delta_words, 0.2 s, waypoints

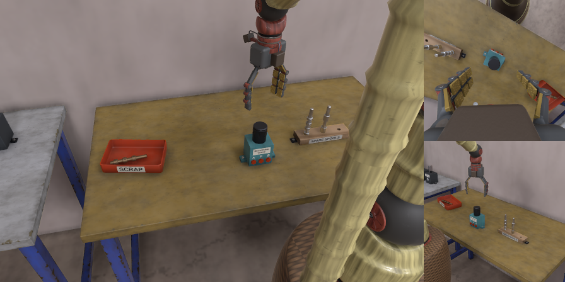R 145 544 822, 0 100 -1, -78 -1 -63, 110. Camera 1610, -1 65 76, 100 2 0

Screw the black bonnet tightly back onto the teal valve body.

done
